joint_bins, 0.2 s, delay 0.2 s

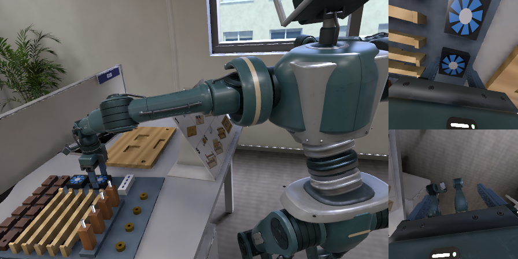R joints 90 43 -80 129 -83 98 -93, 327 -133 209, 0 0 -100, 0 -100 0, 110. L joints 99 92 -124 67 100 -67 43, 298 681 35, 0 0 -100, 93 -36 0, 60. Torso joints 343. Base. Camera -609 477 605, 89 -16 -43, -22 -97 -9

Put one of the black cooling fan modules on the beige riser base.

128 128 128 128 128 128 128 255 131 131 134 131 122 121 130 114 128 128 128 128
